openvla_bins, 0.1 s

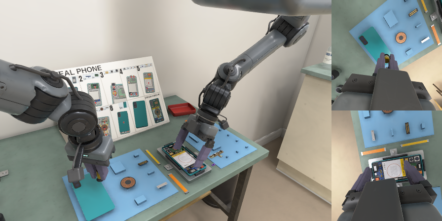R 71 142 734, -41 89 19, -57 -41 71, 94. L -170 159 579, 0 73 68, 98 12 -13, 14. Base. Camera 521, 4 -88 -47

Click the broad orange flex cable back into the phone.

121 137 117 131 130 125 255 128 128 128 128 128 128 0 128 128 128
